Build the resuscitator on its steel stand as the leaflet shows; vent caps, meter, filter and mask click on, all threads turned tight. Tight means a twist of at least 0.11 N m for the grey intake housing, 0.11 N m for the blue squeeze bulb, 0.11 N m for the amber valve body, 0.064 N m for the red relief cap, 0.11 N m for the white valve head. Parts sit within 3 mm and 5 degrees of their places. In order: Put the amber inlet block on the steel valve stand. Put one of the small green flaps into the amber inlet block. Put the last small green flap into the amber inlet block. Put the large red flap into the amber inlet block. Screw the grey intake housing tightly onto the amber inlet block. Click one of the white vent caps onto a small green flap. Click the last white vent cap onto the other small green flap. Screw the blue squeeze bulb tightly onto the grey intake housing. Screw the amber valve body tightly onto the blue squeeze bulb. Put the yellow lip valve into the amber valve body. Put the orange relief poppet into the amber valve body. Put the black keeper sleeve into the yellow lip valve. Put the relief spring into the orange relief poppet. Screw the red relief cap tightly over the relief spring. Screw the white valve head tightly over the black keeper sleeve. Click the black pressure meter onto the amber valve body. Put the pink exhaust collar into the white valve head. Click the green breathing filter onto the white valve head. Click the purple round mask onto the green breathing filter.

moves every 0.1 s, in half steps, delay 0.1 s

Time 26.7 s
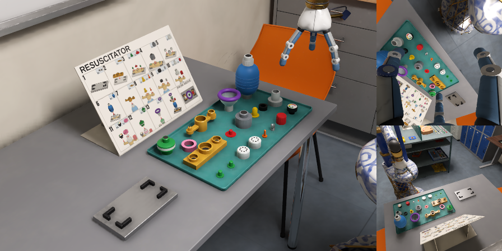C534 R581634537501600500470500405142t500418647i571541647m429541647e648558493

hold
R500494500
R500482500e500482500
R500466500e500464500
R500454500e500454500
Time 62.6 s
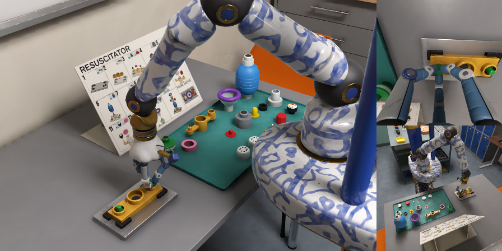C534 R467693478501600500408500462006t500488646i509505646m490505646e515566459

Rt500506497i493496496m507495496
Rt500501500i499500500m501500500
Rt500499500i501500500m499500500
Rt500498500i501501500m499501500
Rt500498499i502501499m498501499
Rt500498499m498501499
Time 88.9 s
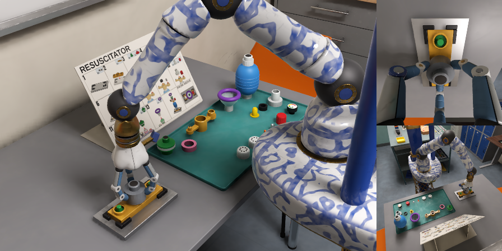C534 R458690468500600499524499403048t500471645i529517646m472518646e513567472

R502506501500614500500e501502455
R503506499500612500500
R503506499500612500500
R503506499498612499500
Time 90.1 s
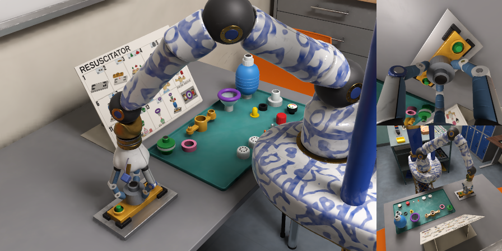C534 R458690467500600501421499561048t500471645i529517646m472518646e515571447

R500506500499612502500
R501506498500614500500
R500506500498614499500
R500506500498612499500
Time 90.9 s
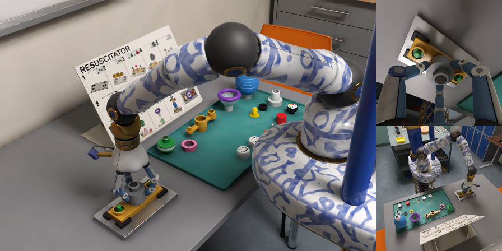C534 R458690467501600501567499574048t500470646i529517646m472517646e515580433

R500506500498612499500e499532473
R502506501498610499500
R502508501500586500500
R503506499500558500500
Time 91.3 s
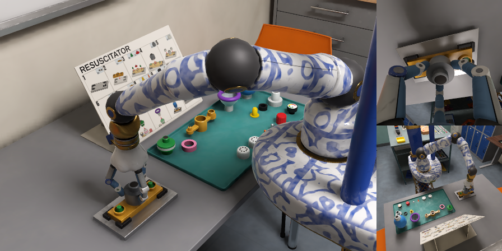C534 R457691467501600500600499502048t500470646i529517646m472517646e515586428

R501506498500530500500
hold
Ri458479473
hold
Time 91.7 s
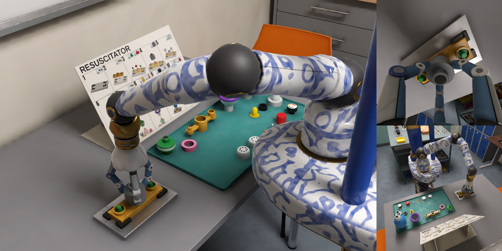C534 R457691467500600500597500476048t500470646i529517646m472517646e515587426

Rt500524490i466483482m533481481
Rt500509497i487494496m513493496
Rt500499500i500500501m500500501
Rt500499500i501500500m499500500
Rt500499500i501501500m499501500
Rt500498500i501501500m499501500
Rt500494500i503502500m495503500
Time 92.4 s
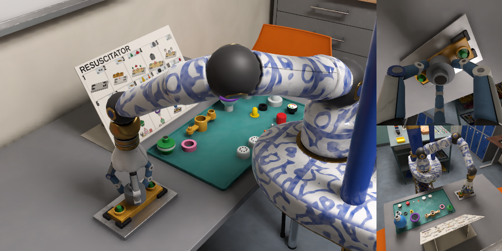C534 R457691467501600500597499476053t500468646i532518646m470518646e515587426

Rt500491500i506503500m494503500
Ri505503500m495502500
Ri502501500
R502500501500498500500
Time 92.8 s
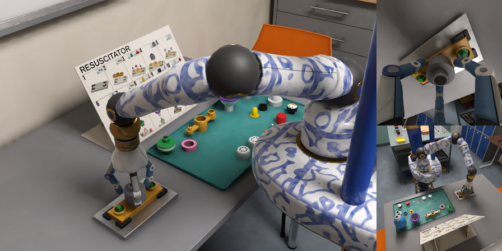C534 R457691467501600500597499476066t500460646i536521646m465521646e515588426

R502496501500484500500t500500501
R503490502500466500500
R502492504500438500500
R501498503500414500500e500484514
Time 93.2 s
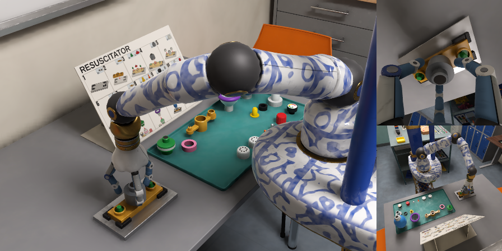C534 R458690467501600500599499488067t500458647i536521646m465521646e516586427

R500500500500400500500
R500500500502394501500
R500498500502392501500
R500498500500390500500e499478523
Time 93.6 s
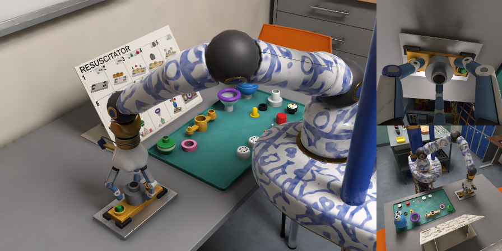C534 R458690467501600500584499554067t500459647i536521646m465521646e515582431

R500498500500388500500
R500500500500390500500
R500500500502392501500
R499498502502390501500
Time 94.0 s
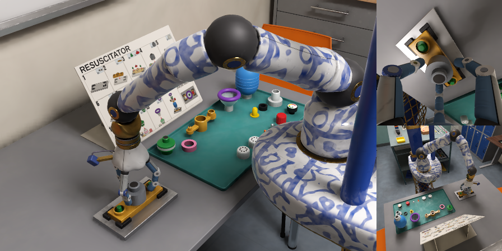C534 R458690467500600500519499598067t500459647i536521646m465521646e515577437

R502498501500392500500e498482532
R502500501500390500500
R500500500500390500500
R499498502500390500500
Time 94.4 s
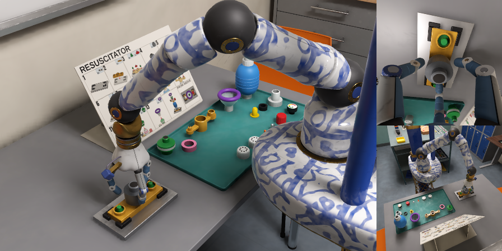C534 R458690467499600500442499582067t500459647i536521646m464521646e515572444

R499498502502392501500
R500500500502392501500
R500500500501390498500e496492531
R500500500501390498500
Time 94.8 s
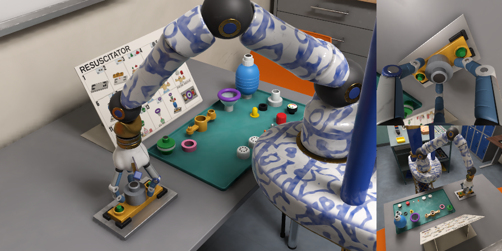C534 R458690467499600500401499514067t500459647i536521646m464521646e514569453

R500500500500390500500
R502500501500390500500
R501498503502390501500
R500498500502390501500
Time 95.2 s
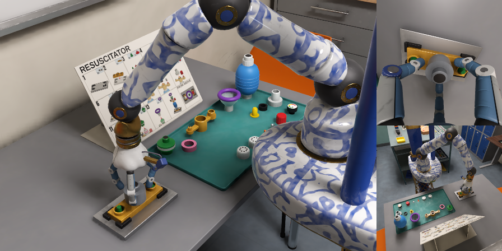C534 R458690467500600499421499438067t500459647i536521646m464521646e513568460

R500498500501390498500e498500532
R500500500501392498500
R500502500500392500500
R500500500500392500500
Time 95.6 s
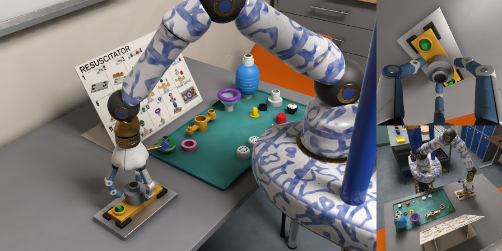C534 R458690467500600500491500400067t500459647i536521646m464521646e513567468

R500500500500390500500
R500498500502390501500
R500498500502392501500e500504529
R502500501500396500500
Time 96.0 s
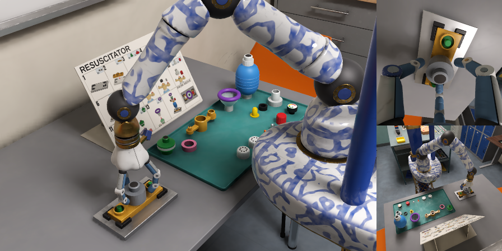C534 R458690467501600500566499425067t500459647i536521646m464521646e513568476

R500500500500418500500
R500500500500446500500
R500500500500472500500
hold
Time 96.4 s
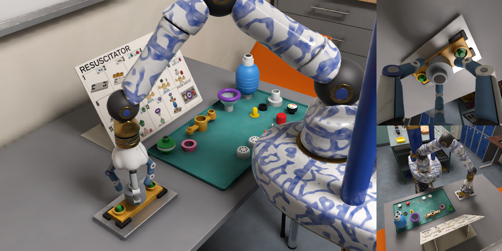C534 R458690467501600500597499476067t500459647i536521646m464521646e513569482

hold
hold
R503502499t500503500i498499500m502498500
Rt500509500i493496500m507496500
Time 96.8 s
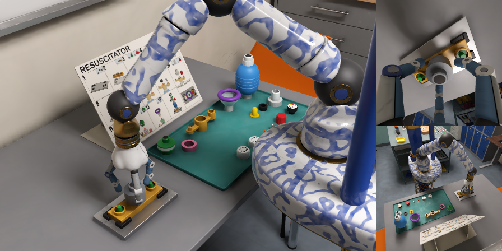C534 R458690467501600500598499480067t500459647i536521646m464521646e513569482

Rt500511500i490494500m510494500
Rt500504499i495497499m504497499
R500500500t500511496i486492495m514492495
R500500500500504500500t500521492i476486489m526485488
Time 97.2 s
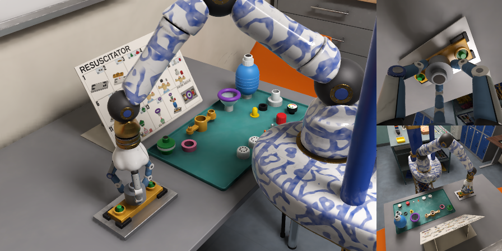C534 R458691467501600500598499479053t500466647i529517646m470518647e513569482

R500500500500520500500t500526489i471483485m531482484
R500500500500544500500
R500500500500574500500m530481484
R502498501500598500500t500524490e501492462
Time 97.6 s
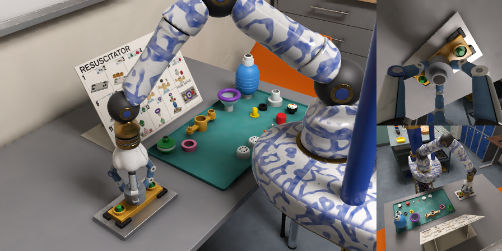C534 R458691467501600500591499458049t500468646i528516645m472517646e512569481

R503500499500610500500
R501500498500610500500
R500500500497610501500
R500500500497612501500
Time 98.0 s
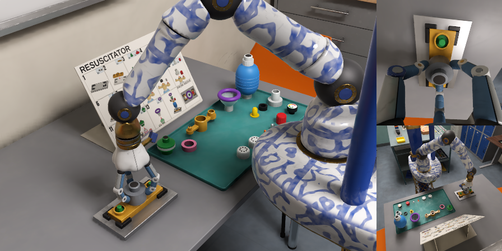C534 R458691467500600499533499406049t500468646i528516645m472517646e513568473

R500500500500612500500e501498455
R501500498500612500500
R501500498498610499500i471485485m529480484
R502500501498610499500
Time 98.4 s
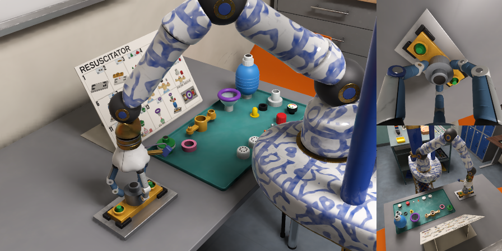C534 R458691467500600499453499412049t500468646i528516645m472517646e513567465

R500500500500610500500
R500500500500612500500e503508456
R500500500499610502500
R500500500499610502500
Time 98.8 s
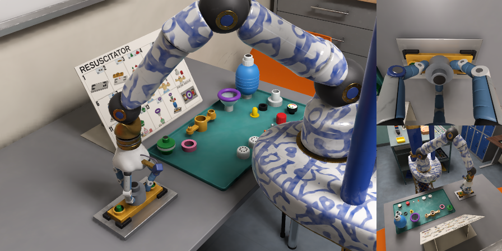C534 R458691467500600500403500475049t500468646i528516645m471517646e513569457

R500500500500612500500
R500500500498612499500e503516459
R500502500499612502500
R502502501499610502500
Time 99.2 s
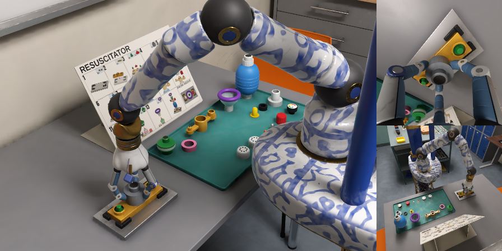C534 R458691467500600500415500553049t500468646i528516645m471517646e514571448

R502502501500612500500
R502502501500610500500
R502502501500610500500e502522461
R502502501500612500500
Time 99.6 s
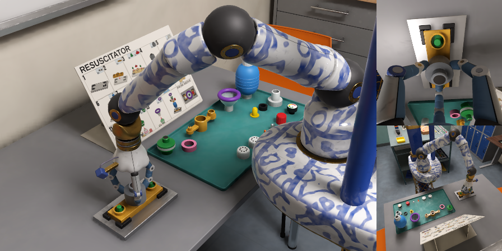C534 R458691467500600501482499598049t500468646i528516645m471517646e514575441

R502502501500612500500
R502502501500612500500
R503502499500612500500e504526469
R503502499500610500500
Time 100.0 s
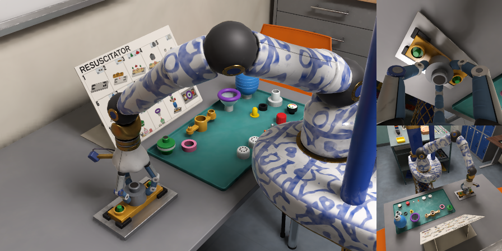C534 R458691467501600501560499580049t500468646i528516645m471517646e515580434

R503502499500612500500
R503504499500608500500e502526475
R503502499500590500500
R503502499498572499500
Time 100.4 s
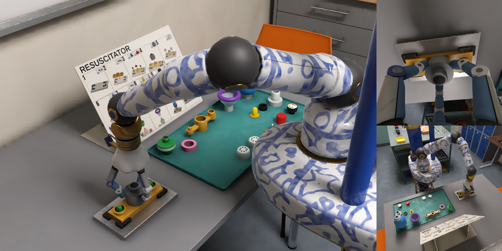C534 R458691467500600500599500514048t500468646i529515645m472517646e515585429

R503502499498554499500
R503502499500540500500t500524490i469488485m527479484
R502502501501524498500i466491485m523477485
Ri463494485m520475485
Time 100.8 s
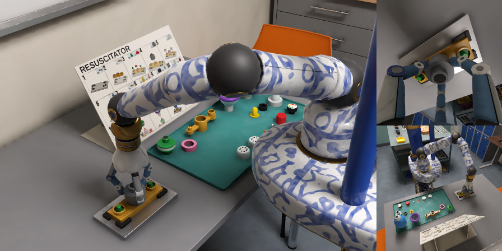C534 R458691467500600500598500479049t500468646i534510645m478520645e516587426

hold
R505502503500504500500i462496485m519473485
hold
Ri461497485m519472485
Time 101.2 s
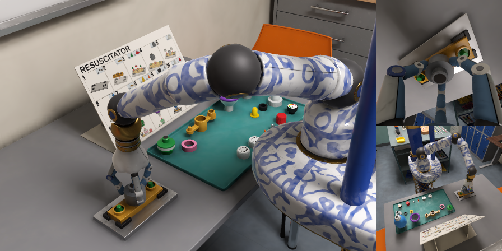C534 R458691467500600500598500478049t500468646i533510645m477520645e516587426

Rt500519493i469495489m518479489
Rt500506498i490498498m506493498
R502502504t500499500i501500500m500501500
R502502504t500499500i501501500m499501500
Rt500499500i501502500m499500500
Rt500499500i501502500m498500500
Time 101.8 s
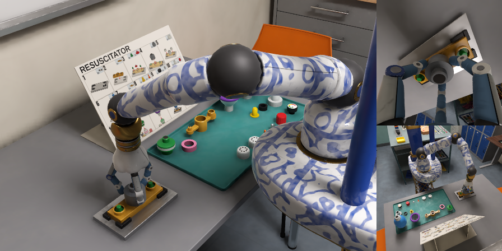C534 R458692467500600500597500477053t500465646i535510645m476522645e516587426

Rt500496500i504504500m494502500
Rt500495500i502506501m490501500
Rt500495500i500507501m491500501
Rt500498500m495498501
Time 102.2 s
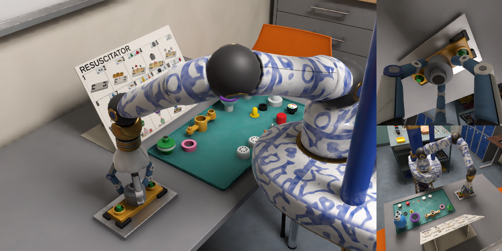C534 R458692467501600500597499476061t500461646i537514646m470523646e516587426

R500498500i499503501
R500492500i499502500m499499500
R500482500e503498495
R502468501
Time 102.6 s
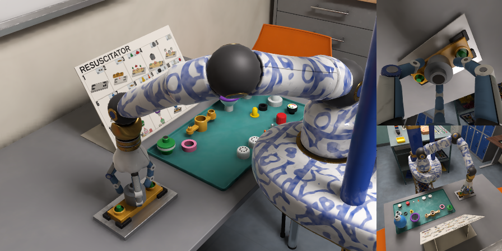C534 R458691467501600500597499476066t500459646i536519647m465521646e516587426

R503456502
R513444509500492500500
R527440518500484500500
R545446533500472500500
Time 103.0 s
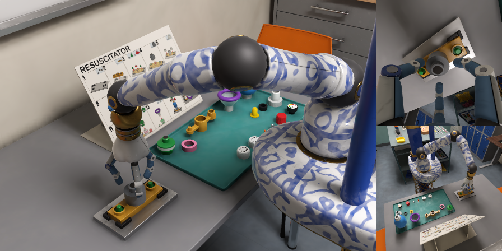C534 R459682468500600500598500478066t500459646i535520646m465521646e519582426

R562456544501462498500
R575468553501454498500e530442523
R584478558501450498500e529444529
R585490559501448498500e525448538
